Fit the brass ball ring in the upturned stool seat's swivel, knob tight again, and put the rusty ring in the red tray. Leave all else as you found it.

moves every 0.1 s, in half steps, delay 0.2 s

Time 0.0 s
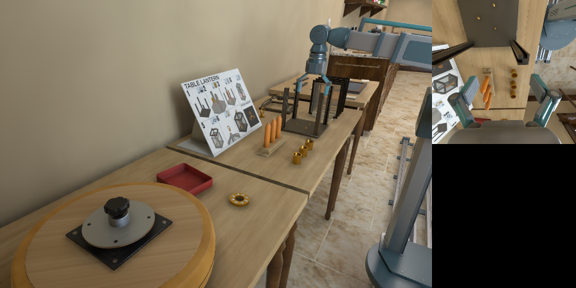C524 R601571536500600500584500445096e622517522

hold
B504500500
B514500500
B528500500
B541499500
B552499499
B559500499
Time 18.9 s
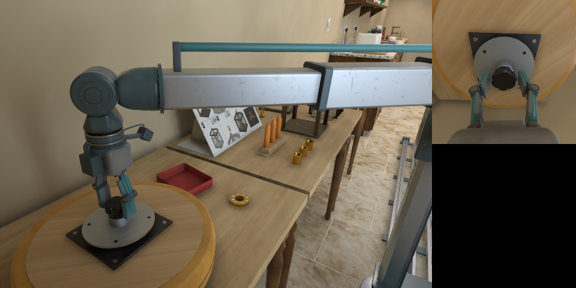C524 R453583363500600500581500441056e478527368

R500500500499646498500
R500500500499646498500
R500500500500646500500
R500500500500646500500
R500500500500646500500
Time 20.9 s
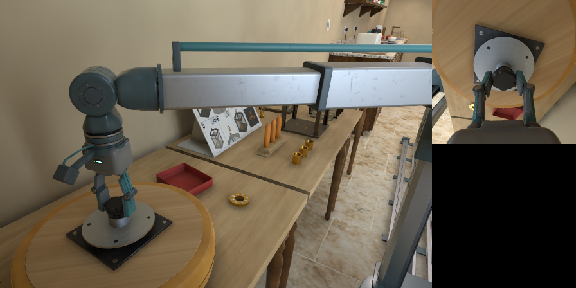C524 R453583363500600500402500521045e477527368

R500500500500354500500
R500500500500354500500
R500500500500354500500
R500500500500352500500
R500500500500352500500
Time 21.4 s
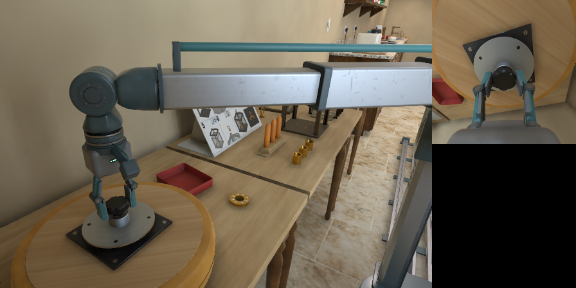C524 R453583363500600500435500424045e477527368

R500500500500352500500
R500500500500354500500
R500500500500354500500
R500500500500354500500
R500500500500354500500
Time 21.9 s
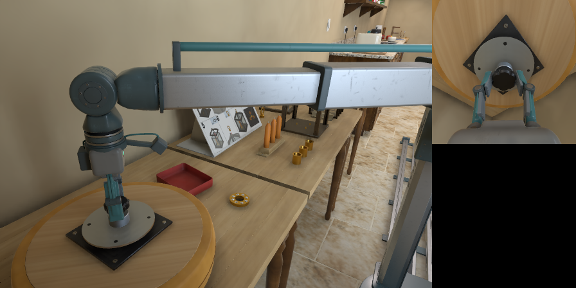C524 R453583363500600500537500407045e477527368

R500500500500354500500
R500500500500352500500
R500500500500352500500
R500500500500352500500
R500500500500354500500
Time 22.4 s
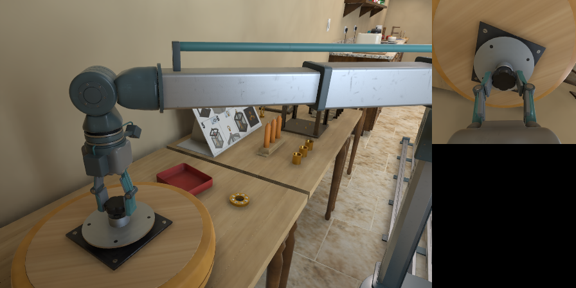C524 R453583363500600500599500490045e477527368

R500500500500354500500
R500500500500354500500
R500500500500354500500
R500500500500360500500
R500500500500400500500
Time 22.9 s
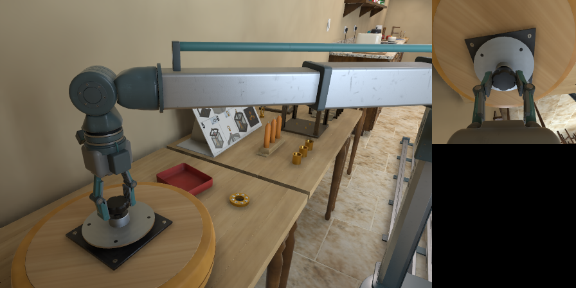C524 R453583363500600500555500583045e477527368

hold
hold
hold
hold
R500500500500504500510
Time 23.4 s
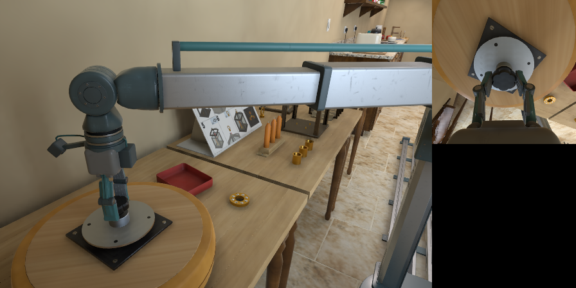C524 R453583363500600500504500600045e477527368

R500500500500508500500
R500500500500514500500
R500500500500526500500
R500500500500562500500
R500500500500602500500
R500500500500632500500
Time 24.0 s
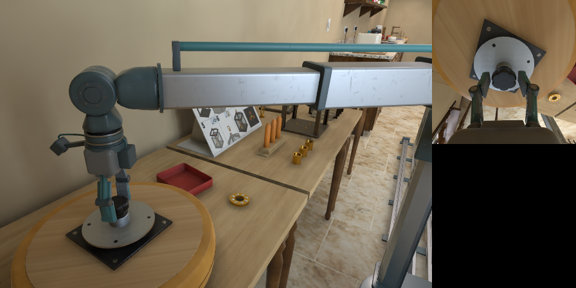C524 R453583363500600500515500599056e477527368

R500500500500644500500
R500500500500646500500
R500500500500646500500
R500500500500646500500
R500500500500646500500
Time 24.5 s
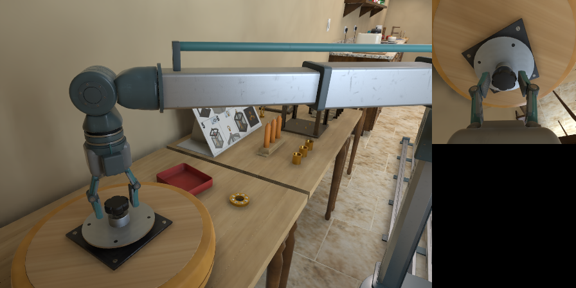C524 R453583363500600500590500543056e477527368

R500500500500646500500
R500500500500646500500
R500500500500648500500
R500500500500648500500
R500500500500648500500
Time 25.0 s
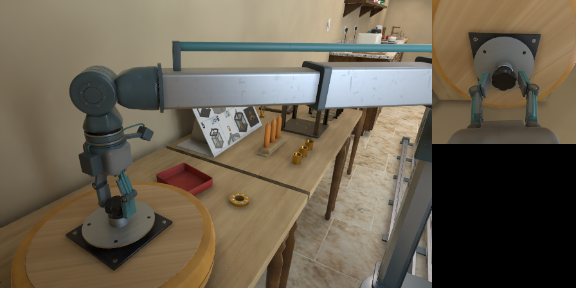C524 R453583363500600500580500441056e478527368

R500500500500646500500
R500500500500646500500
R500500500500646500500
R500500500500646500500
R500500500500646500500
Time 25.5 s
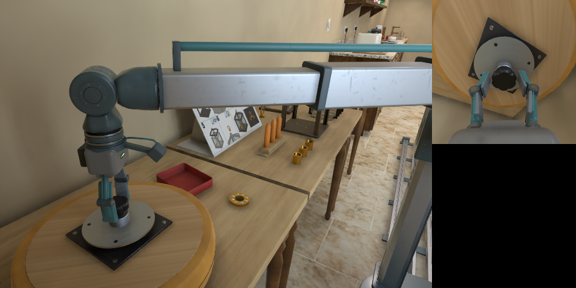C524 R453583363500600500484500401056e478527368

R500500500500646500500
R500500500500646500500
R500500500500648500500
R500500500500648500500
R500500500500646500500
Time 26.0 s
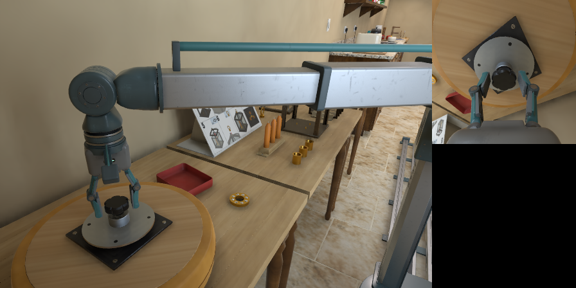C524 R453583363500600500405500468056e477527368

R500500500500638500480
R500500500500594500500
R500500500500544500500
R500500500500504500500
R500500500500482500500
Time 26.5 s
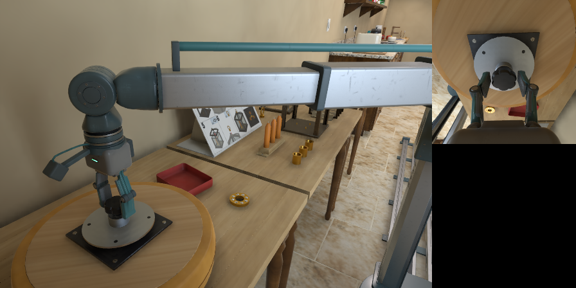C524 R453583363500600500418500557050e477527368

R500500500500440500500
R500500500500398500500
R500500500498368501500
R500500500498356501500
R500500500500354500500
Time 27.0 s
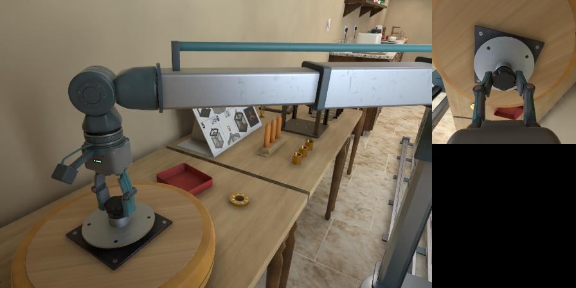C524 R453583363500600500403500523046e477527368

R500500500500352500500
R500500500500354500500
R500500500500352500500
R500500500500352500500
R500500500500352500500
